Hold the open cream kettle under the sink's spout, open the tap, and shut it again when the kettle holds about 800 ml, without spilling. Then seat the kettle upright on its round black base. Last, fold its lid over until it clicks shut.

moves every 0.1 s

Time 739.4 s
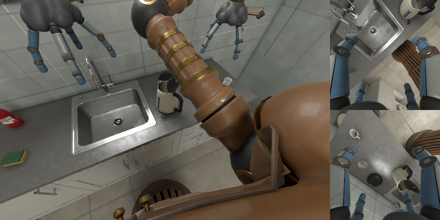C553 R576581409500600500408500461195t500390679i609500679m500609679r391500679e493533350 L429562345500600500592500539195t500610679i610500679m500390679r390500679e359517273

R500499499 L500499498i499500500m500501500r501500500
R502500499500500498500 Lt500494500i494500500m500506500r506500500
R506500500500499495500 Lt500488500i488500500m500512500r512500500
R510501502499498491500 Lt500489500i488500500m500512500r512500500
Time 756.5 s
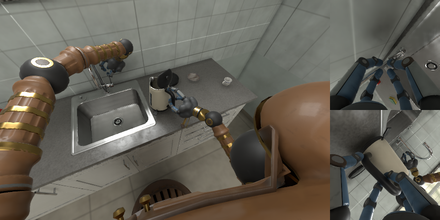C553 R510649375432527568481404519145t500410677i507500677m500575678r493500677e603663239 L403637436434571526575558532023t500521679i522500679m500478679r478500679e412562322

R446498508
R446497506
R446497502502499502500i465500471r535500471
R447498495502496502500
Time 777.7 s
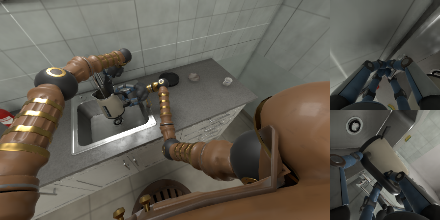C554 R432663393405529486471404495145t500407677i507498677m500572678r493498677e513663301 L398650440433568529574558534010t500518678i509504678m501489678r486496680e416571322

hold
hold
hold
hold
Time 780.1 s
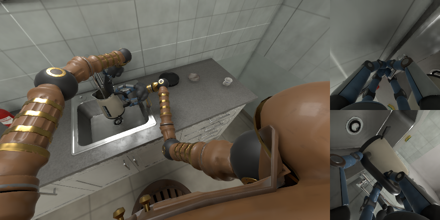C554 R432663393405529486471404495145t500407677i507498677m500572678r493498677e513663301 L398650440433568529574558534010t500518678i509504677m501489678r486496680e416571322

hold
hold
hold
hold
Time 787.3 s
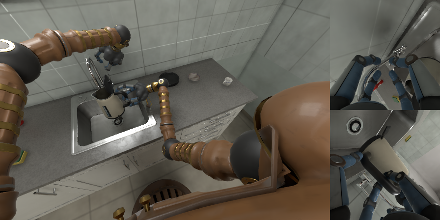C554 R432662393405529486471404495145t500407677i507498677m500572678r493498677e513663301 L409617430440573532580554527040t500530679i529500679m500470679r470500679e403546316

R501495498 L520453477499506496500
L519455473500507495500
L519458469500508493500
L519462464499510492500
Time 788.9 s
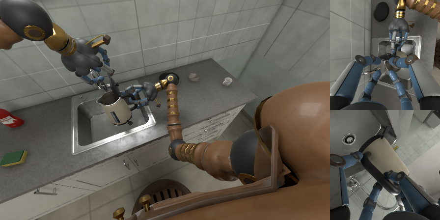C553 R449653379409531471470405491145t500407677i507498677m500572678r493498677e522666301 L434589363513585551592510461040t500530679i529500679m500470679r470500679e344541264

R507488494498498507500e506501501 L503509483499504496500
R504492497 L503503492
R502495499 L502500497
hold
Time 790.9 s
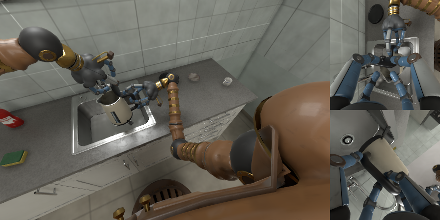C554 R450651378410531469470405491145t500407677i507498677m500572678r493498677e524666302 L436603365519585550590505457052t500536679i535500679m500464679r464500679e343552265

L502515506
R502495498499500505500 L500509503501500500500
R502494499499500503500e504500502 L497503499501500499500
R501493499500500502500e505500504 L494500496501499497500
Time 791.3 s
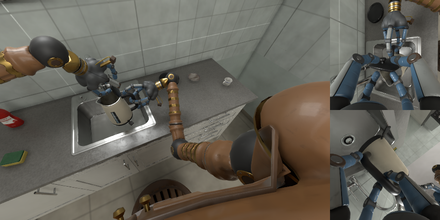C554 R450651377410533469469405490145t500407677i507498677m500572678r493498677e525666303 L436608367519584550590505457052t500536679i535500679m500464679r464500679e342556265

R501493499500500501500e504499504 L493500495501499496500
R500493498500500500500e502499505 L492501495502499496500
R500493498500500500500e502498505 L490502495502499496500
R499493498500499499500e501498506 L490502494501500495500
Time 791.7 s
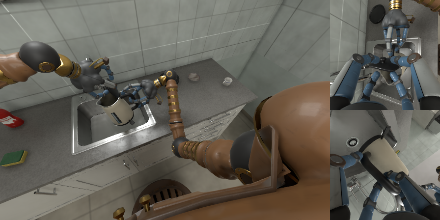C554 R450650377414542471461409487145t500407677i507498677m500572678r493498677e526666305 L431609366524582552591500459052t500536679i535500679m500464679r464500679e339561258

R499492499500499498500e501497507 L489503494501499495500
R499492499501500498500e503497507 L487504494502499495500
R500492498501500497500e505497507 L487505494502499494500
R499492498501500496500e505497509 L486506494502499494500
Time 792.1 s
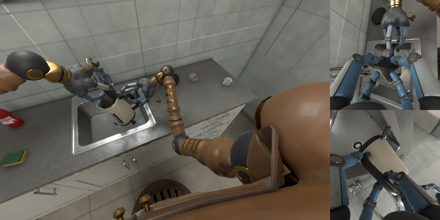C554 R449650377419551472452414484145t500407677i507498677m500572678r493498677e527664308 L426610364529579554591494459052t500536679i535500679m500464679r464500679e335569249

R498491498501500498500e505497510 L486506494502499493500
R498492498501499499500e505496511 L486507493502499493500
R498492498501500498500e505495512 L486508493501499493500
R497492498501500496500e504494513 L485509493501499493500
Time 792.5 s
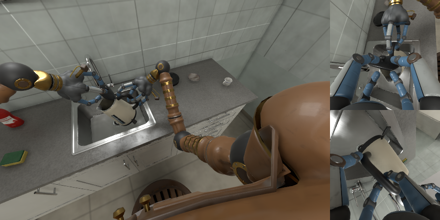C553 R447648376426562474441422481145t500407677i507498677m500572678r493498677e529662313 L418614362537574556591484461052t500536679i535500679m500464679r464500679e333579238

R497492497501500495500e504492515 L485509493502499494500
R497492497502500495500e504492515 L485510493502499494500
R497493497502500495500e503491515 L486510493501499493500
R496493498502500495500e503490517 L487511494501499493500
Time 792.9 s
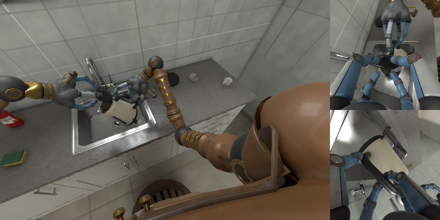C553 R444648376436573477430432477145t500408677i507498677m500572678r493498677e530659319 L411619359544568559589476462052t500536679i535500679m500464679r464500679e333589227

R496493497502500495500e502490517 L487511494502499494500
R496493497502500495500e502489517 L487512494502499494500
R496492497502500495500e503487518 L488511494501499494500
R496493497501500495500e504486519 L489511495501499494500
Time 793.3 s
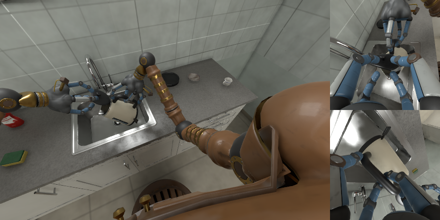C553 R441648375446582481422443474145t500408677i507498677m500573678r493498677e532655326 L405624357550562561587468462052t500536679i535500679m500464679r464500679e335599218

R497494498501500495500e504487519 L490511495501499494500
R497493498502500496500e503487518 L492511495501500495500
R498493498502500496500e503486517 L492510496501500496500
R498494498501500497500e502487515 L493509496501499496500
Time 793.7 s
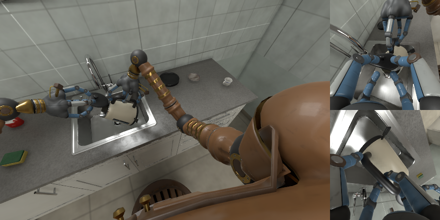C553 R439648374456588484416453473145t500408677i507499677m500573678r493499677e533650333 L400629356554557562584461462052t500536679i535500679m500464679r464500679e338608212

R498494498501500497500e500488514 L494508496501499496500
R499494497501500498500e499489512 L495506497500500497500
R500493498501500499500e499489511 L496505497500500497500
R501494499500500500500e499492508 L499503498
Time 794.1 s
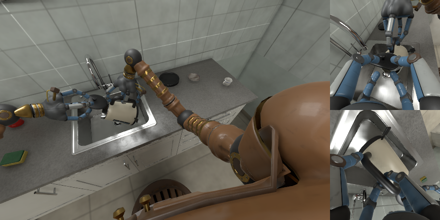C553 R437648373462591486413459472145t500409677i507499677m500573678r493499677e534646337 L398633355557553562582456463052t500536679i535500679m500464679r464500679e340613209

hold
hold
R504493500500500501500
R503493499
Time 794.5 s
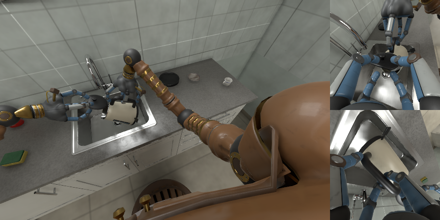C553 R437649374463592486413460472145t500409677i507499677m500573678r493499677e534646337 L397633355557553563582456463052t500536679i535500679m500464679r464500679e340614209

hold
R502493499500500501500
hold
hold
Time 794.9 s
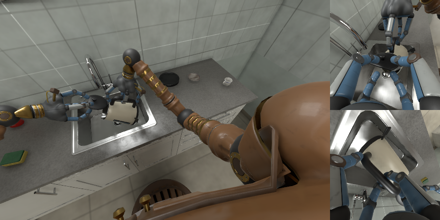C553 R437648373463592486413461471145t500409677i507499677m500573678r493499677e534646338 L397633355557553563582456463052t500536679i535500679m500464679r464500679e340614209

hold
hold
hold
hold
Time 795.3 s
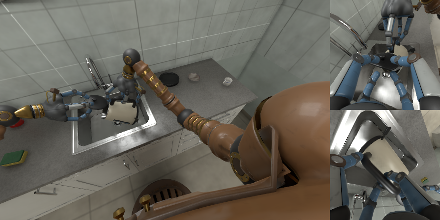C553 R437648373463592486413461471145t500409677i507499677m500573678r493499677e534646338 L397633355557553563582456463052t500536679i535500679m500464679r464500679e340614209

hold
hold
hold
hold
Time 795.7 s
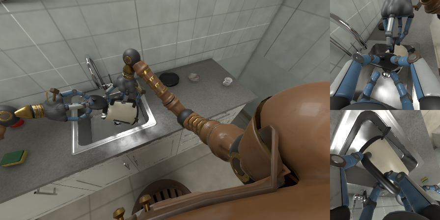C553 R437648373463592486413461471145t500409677i507499677m500573678r493499677e534646338 L397633355557553563582456463052t500536679i535500679m500464679r464500679e340614209

hold
hold
R503493499500500500500 L501499498
R501494499500500499500 L500501498501500499500
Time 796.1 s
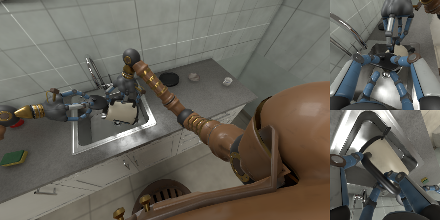C553 R437648373463592486413461471145t500409677i507499677m500573678r493499677e534646338 L397633355557553563582456463052t500536679i535500679m500464679r464500679e340614209

R500494498500500498500e499492507 L498504497501500497500
R499494498501500498500e500490510 L496506497501500496500
R498493498501500498500e499489510 L496506497501500496500
R499494498501500497500e498489510 L497506497501500497500
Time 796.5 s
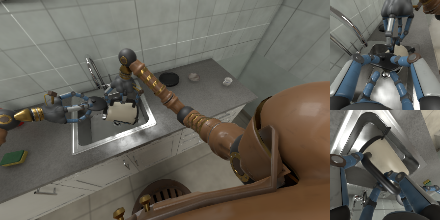C553 R436649373468594488411466471145t500409677i507499677m500573678r493499677e533643341 L395636354560549563579452462052t500536679i535500679m500464679r464500679e343619207

R500494499501500498500e498490509 L497506497501500497500
R500494499500500498500e498491508 L498505497501500497500
R499493498500500498500e498490508 L498504498501500497500
R500493498501500499500e499490508 L498504498501500498500
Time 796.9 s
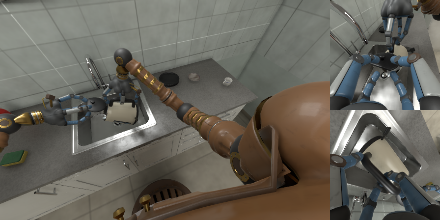C553 R435649373473596489409471470145t500409677i507500677m500574678r493499677e533639343 L393639354562545564577449461052t500536679i535500679m500464679r464500679e346623205

R501493499501500499500e501491508 L499503498501500499500
R501493499e500492507
Re499495504
hold
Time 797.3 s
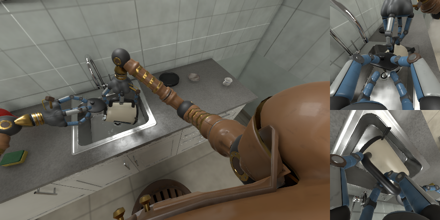C553 R434649373475596490408473470145t500409677i507500677m500574678r493500677e534638345 L393640353563544564576449461052t500536679i535500679m500464679r464500679e347625204

R503493499
hold
hold
R503494499
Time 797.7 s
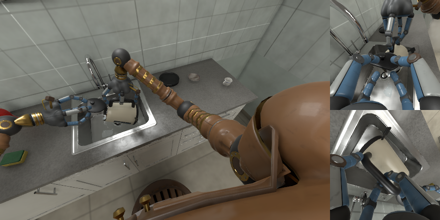C553 R434649372474596490409473470145t500409677i507500677m500574678r493500677e534638345 L393640353563544564576449461052t500536679i535500679m500464679r464500679e347625204

R504494500500500500500
hold
hold
hold
